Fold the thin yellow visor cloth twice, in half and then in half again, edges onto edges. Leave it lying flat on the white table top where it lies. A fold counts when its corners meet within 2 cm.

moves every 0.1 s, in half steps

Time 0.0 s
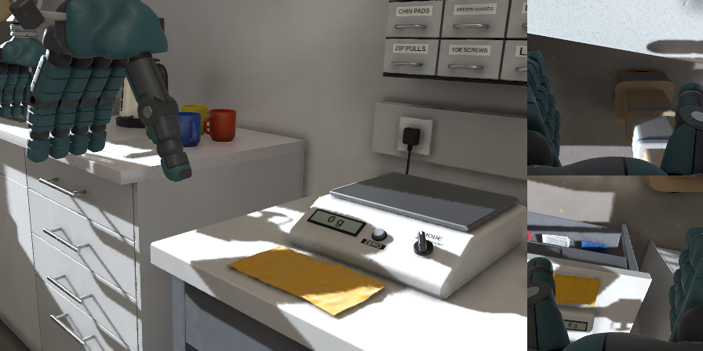C514 R456534395499600500416499554157t500404681i543593684m514593684r486593684l457593684e445450315 L354547561500600500584500446156t500597680i543407683m514407683r486407683l457407683e302496498

R496494494 L496496498
R508496500t500506500i500494500m500494500r500494500l500494500
R524496507500502498500t500511500i500489500m500489500r500489500l500489500
R539498515500504498500t500511500i500489500m500489500r500489500l500489500
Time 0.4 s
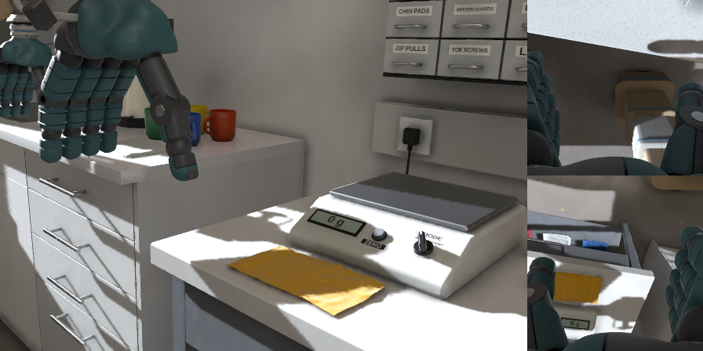C514 R460534396499600499416499555149t500411682i543585684m514585684r486585684l457585684e445455315 L354547561499600500584500446156t500597680i543407683m514407683r486407683l457407683e302496498

R545500516500504500500t500510499i500489500m500489500r500489500l500489500
R551500520502506500500t500509499i500489500m500489500r500489500l500489500
R555500522500506498500t500510499i500489499m500489499r500489499l500489499
R557500524500506496500t500510499i500490499m500490499r500490499l500490499
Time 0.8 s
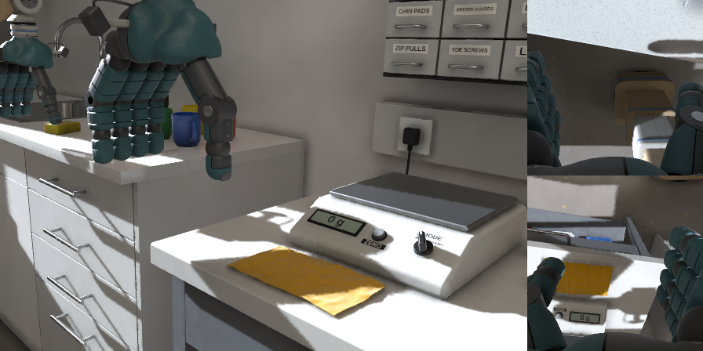C514 R472535402498600500419499558125t500422681i543572684m514572684r486572684l457572684e446471322 L354547561499600500584500446156t500597680i543407683m514407683r486407683l457407683e302496498

R557502526t500510500i500489500m500489500r500489500l500489500 L496498498
R559502524500504496500t500511500i500488500m500488500r500488500l500488500
R557504524500506496500t500511500i500488500m500488500r500488500l500488500
R557504524500506496500t500511500i500488500m500488500r500488500l500488500
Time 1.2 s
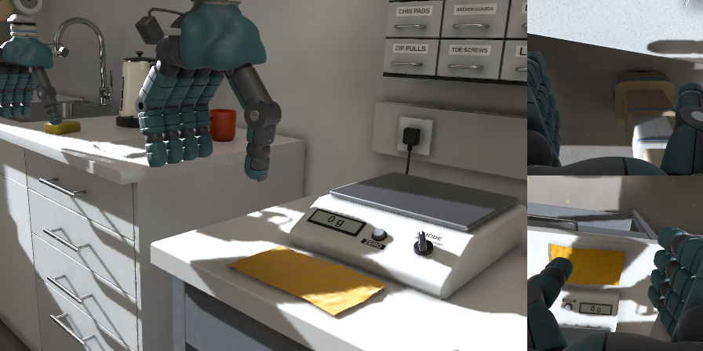C514 R486537407499600500421499561101t500433681i543559684m514559684r486559684l457559683e447482334 L354547561499600500584500446156t500597680i543407683m514407683r486407683l457407683e302497498

R557506524500506498500t500511500i500488500m500488500r500488500l500488500
R559508526500506498500t500511500i500488500m500488500r500488500l500488500
R563512526500506496500t500511500i500488500m500488500r500488500l500488500
R565514526500506496500t500511500i500488500m500488500r500488500l500488500
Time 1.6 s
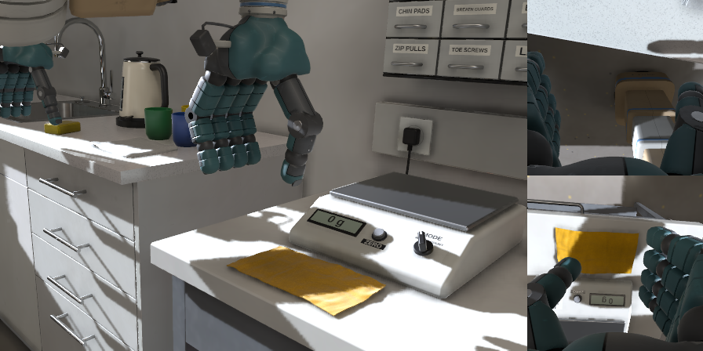C514 R498540413498600500423499564079t500442681i543547684m514547684r486547684l457547684e449488348 L354547561499600500584500446156t500597680i543407683m514407683r486407683l457407683e302497498

R563516526502506496500t500511500i500488500m500488500r500488500l500488500
R559514524t500512500i500489500m500489500r500489500l500489500
R553514522500504496500t500512500i500495500m500495500r500495500l500495500
R545510518500504496500t500512500i500496500m500496500r500496500l500496500
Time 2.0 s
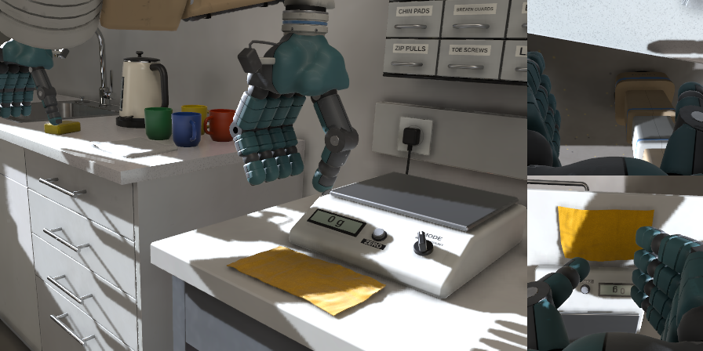C514 R512545419498600500426498567054t500455681i543534684m514534684r486534684l457534684e450488363 L354547561499600500584501446156t500597680i543407683m514407683r486407683l457407683e302497498

R537508515500504496500t500501500i500499500m500499500r500499500l500499500
R524502507t500505498i500496499m500496499r500496499l500496499
Rt500503500i500499500m500499500r500499500l500499500
Rt500506500
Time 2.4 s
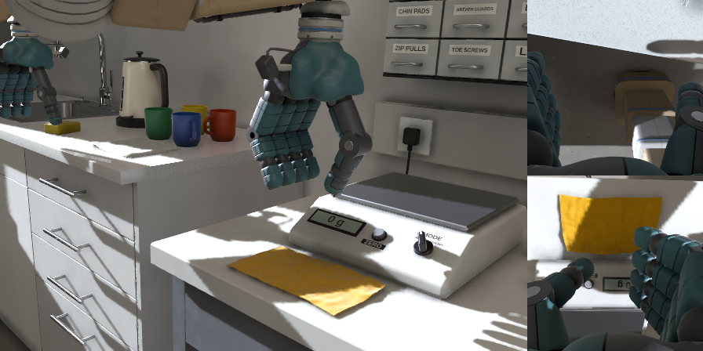C514 R517546422498600500426499568047t500459680i543532683m514532683r486532683l457532683e451486371 L354547561499600500584500446156t500597680i543407683m514407683r486407683l457407683e302497498

hold
Rt500502500i500499500m500499500r500499500l500499500
R498502498t500507498i500497499m500497499r500497499l500497499 L496502500
R496516498t500502500i500499500m500499500r500499500l500499500e501516518 L496516500e510506504
